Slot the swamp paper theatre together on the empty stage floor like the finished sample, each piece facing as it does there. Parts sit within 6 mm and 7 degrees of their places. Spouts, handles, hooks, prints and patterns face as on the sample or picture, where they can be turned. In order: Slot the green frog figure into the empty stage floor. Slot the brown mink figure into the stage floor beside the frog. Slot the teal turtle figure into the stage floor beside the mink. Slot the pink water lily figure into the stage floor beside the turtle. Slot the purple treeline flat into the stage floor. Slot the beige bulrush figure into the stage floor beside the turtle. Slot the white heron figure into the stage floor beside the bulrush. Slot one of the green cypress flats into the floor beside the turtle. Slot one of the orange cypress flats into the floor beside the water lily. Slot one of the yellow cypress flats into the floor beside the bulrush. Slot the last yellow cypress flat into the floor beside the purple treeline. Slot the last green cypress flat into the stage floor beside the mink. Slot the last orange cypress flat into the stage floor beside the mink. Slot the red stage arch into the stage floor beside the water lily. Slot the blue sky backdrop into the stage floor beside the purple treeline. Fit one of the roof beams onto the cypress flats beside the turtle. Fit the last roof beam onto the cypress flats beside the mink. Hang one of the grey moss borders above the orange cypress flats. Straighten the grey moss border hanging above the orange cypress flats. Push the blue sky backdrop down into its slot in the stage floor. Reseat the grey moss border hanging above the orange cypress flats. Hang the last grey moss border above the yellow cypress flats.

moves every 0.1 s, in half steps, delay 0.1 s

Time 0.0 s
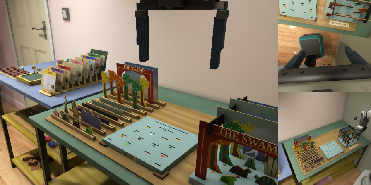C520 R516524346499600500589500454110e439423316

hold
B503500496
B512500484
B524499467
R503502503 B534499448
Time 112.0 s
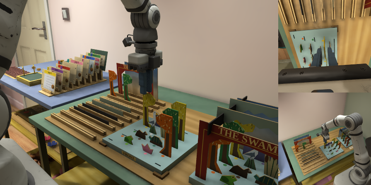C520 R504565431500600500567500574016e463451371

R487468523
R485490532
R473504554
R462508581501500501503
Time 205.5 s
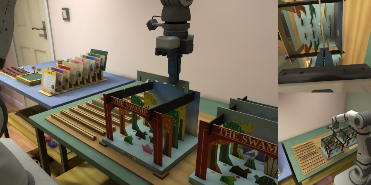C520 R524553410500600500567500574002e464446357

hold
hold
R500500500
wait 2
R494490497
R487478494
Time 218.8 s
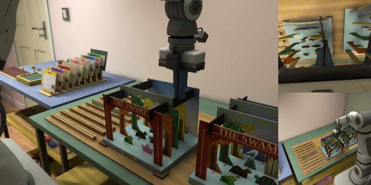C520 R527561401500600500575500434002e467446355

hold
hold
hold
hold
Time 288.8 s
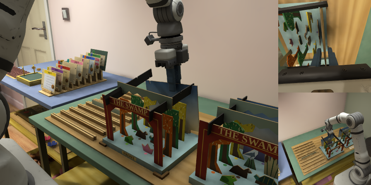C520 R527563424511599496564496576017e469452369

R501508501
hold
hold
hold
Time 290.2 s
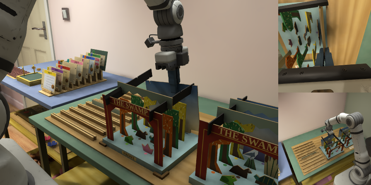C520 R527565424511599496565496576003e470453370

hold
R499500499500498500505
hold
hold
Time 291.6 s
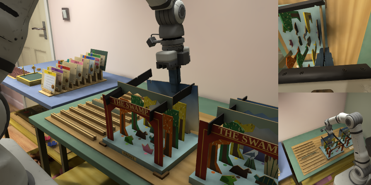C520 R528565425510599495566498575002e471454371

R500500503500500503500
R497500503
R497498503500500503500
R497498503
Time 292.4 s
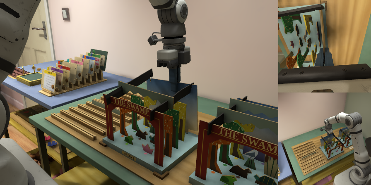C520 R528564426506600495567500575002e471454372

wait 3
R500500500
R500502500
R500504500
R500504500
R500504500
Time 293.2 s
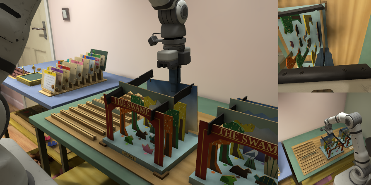C520 R528565426506600495567500575002e472455372

R501504499501500501500
hold
R501502499
R500500500
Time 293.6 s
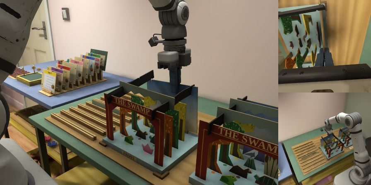C520 R528566426505600496567500575002e472455372

hold
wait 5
R499500499501500501500
R500500497
hold
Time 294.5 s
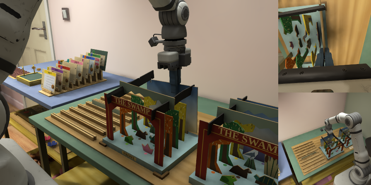C520 R528566426505600496567500575002e472455372

R501500499501500501500
R501502499
R503502497
R503502497501502501500
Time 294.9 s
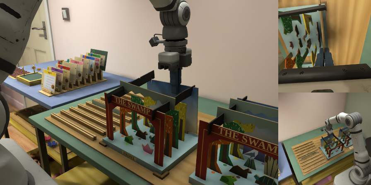C520 R528566425504600497567500575002e473455371

hold
R501502499501500501500
R501502499500500503500
R501502499
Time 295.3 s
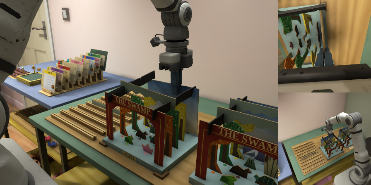C520 R528566425503600498567500574002e473455371

R501502499501500501500
R501502499501500501500
R501502499503500503500
R501502499
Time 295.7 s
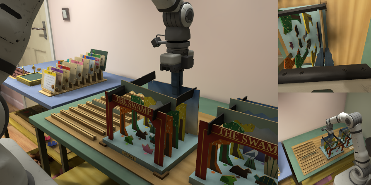C520 R529567425502600498567500574002e474455371

R501504499
R501502499501500501500
R503502497
R501500499501500501500
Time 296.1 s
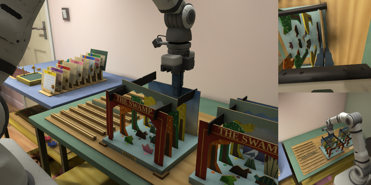C520 R529568425500600499567500574002e474456371

hold
R500500500
hold
R500500500500500500519
hold
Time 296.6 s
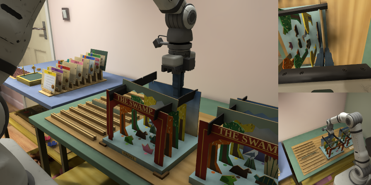C520 R529568424500600500567500574002e475456371

hold
hold
hold
hold
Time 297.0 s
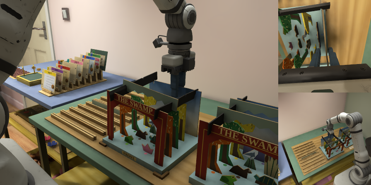C520 R529568425500600500567500574021e475456371

hold
hold
R500496500
R499486499
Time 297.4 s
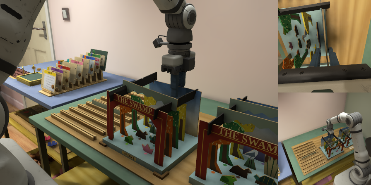C520 R529568425500600500567500574021e475456371

R499472499
R499456499
R501446499500500500505
R501442493
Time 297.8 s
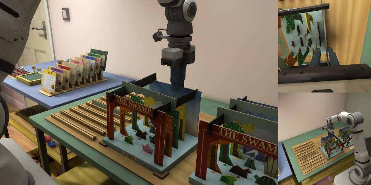C520 R529561424500600500567500574021e473454369

R499444483500500500513
R498452460
R497462438500500500510
R497472425
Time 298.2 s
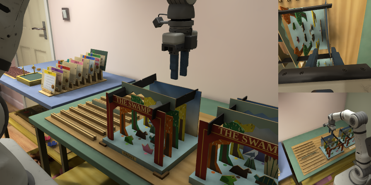C520 R529551419500600500567500574041e469450364

R497476425500500500505
R498482442
R499488462
R500494482
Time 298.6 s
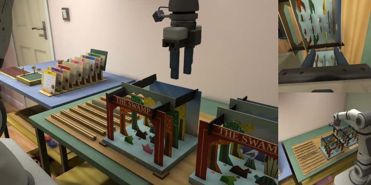C520 R528547406500600501567499574050e464445354

R500498492
hold
R500500497
hold
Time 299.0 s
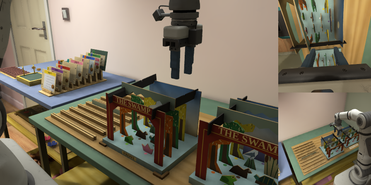C520 R528546404500600500567500574050e463444353

hold
R499498499
hold
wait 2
R488502505
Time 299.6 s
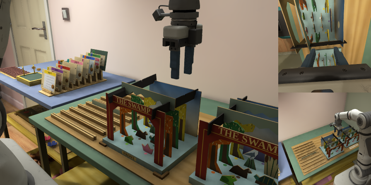C520 R528546404500600500567500574050e463444353

R469504510500500500495
R444506517
R426506522
R414510524499498501496
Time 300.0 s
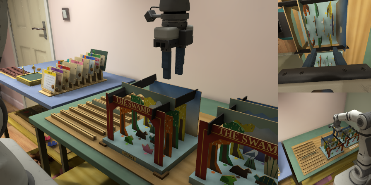C520 R521547406500600500567500574045e460443352

R411510527
R412510526501500501496
R418508526501500501495
R436506518
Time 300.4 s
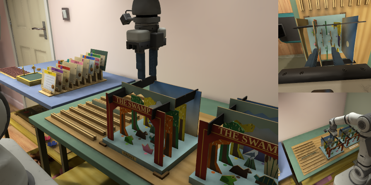C520 R503549412500600500567500575036e453441352

R458504514
R479502505
R490500502
R496500502
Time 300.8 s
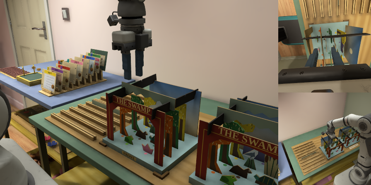C520 R496550414500600500566500575036e449441351

hold
hold
R500500500
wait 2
R497500500501514499500
R496498502501532499495
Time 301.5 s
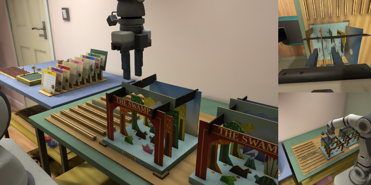C520 R495550414500600500566500575036e449441351

R492496500503558497500
R490496499503578497500
R487496499504592496495
R486498501503598494500
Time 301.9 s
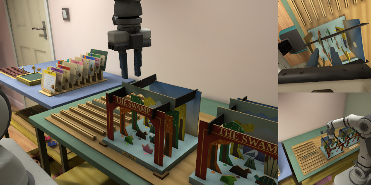C520 R494549414502600501588498547031e448440350

R482504502501600493496
R479508503498598493500
R476512503498596493496
R478512504498588493495
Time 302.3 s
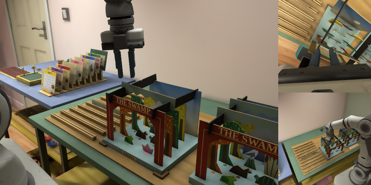C520 R490550415507600498598492481024e446440349

R483508501498560496500
R492504500499532499500
R496502499500518500500
R496502502500514500500
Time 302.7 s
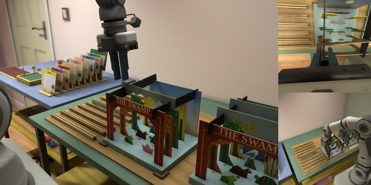C520 R487552415509599493580489441019e445440352

R496500502500510500500
R497500500499508499500
hold
R500500500500504500500
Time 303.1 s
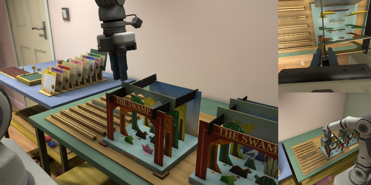C520 R486552415509599492575488435019e445440352

R500500500
hold
hold
R500502500499500499500
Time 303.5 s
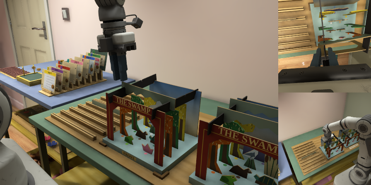C520 R486552415509599492574488433019e445440352

R500504500497500497500
R499508501496500496497
R499510501495502493500
R500510500
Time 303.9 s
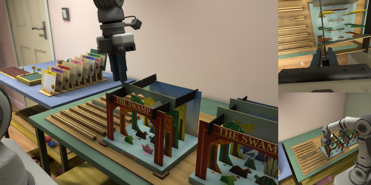C520 R486553416511599490573485434019e446441353

R500510500
R501510499
R501512499
R501510499
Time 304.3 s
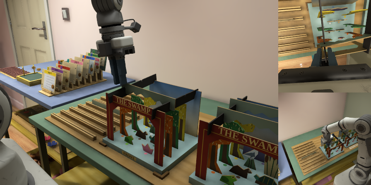C520 R486555415513599489573483433016e446441355

R501510499
R501510499
R501512499
R501512499
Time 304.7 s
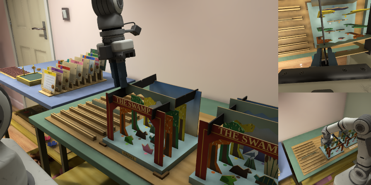C520 R486558415513599489573483433016e447441356

R501512499
R501510499
R501510499
R501510499
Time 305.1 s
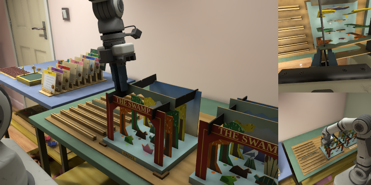C520 R487560415513599489573483433016e447442358

R501512499
R501512499499500499497
R501512499
R501510499
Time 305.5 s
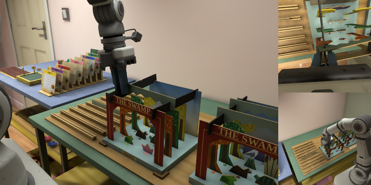C520 R487562415513598488572482433013e448442359

R501510499
R503508500500500500497
R503504503
R503500503
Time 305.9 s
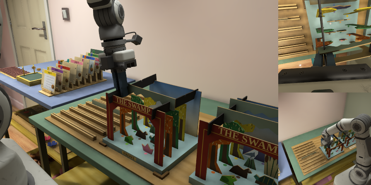C520 R487564414513598488573482433009e449443360

hold
hold
R500500500500500500497
hold
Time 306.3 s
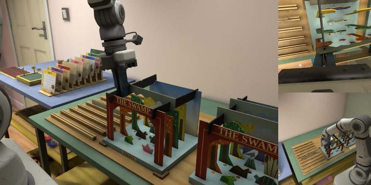C520 R488564415513598488573482433005e449443361

hold
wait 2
R500500500501500501496
hold
hold
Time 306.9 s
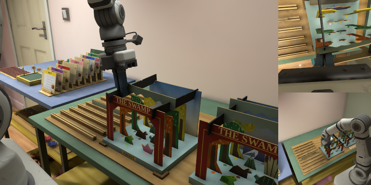C520 R488564415513598488573482434004e449443361

R500500500499500501508
hold
hold
hold
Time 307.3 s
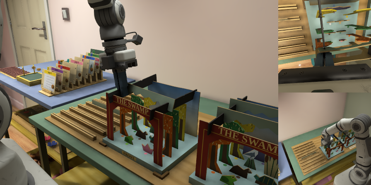C520 R488564415513598488573482434004e449443361

R500500500501500501508
hold
R500500500503500503500
R500500500504500504500
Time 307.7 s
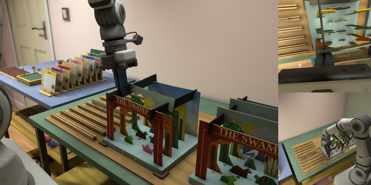C520 R488564415513598488573482434004e449443361

R500500500506500505500
R499502499506500505500
R497502500505500507508
R499502501505500507500
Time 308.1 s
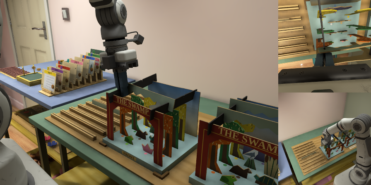C520 R488564415511599491573486433005e449443360

R501502501507500507500
R500500500507500507500
R499500499506500505508
R500502500505500507500
